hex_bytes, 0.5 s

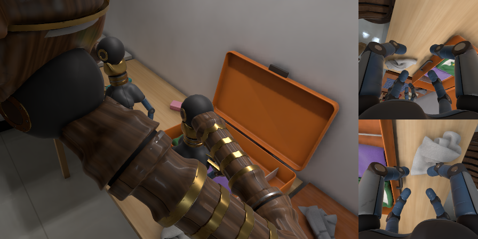R 93 678 570, 6 100 6, -100 5 4, 63, tips 0 -41 178, 41 0 178, 0 42 178, -41 0 178. L -110 632 741, 22 97 -13, -38 21 90, 80, tips 0 49 179, 49 0 179, 0 -50 179, -49 0 179. Base. Camera 850, 5 61 79, 100 -8 0

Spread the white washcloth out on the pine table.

6C58E7AC893167F67EABD8007BF81787380082480085A824789800824800800800800800800973800800800800800800800800800800800800800800800
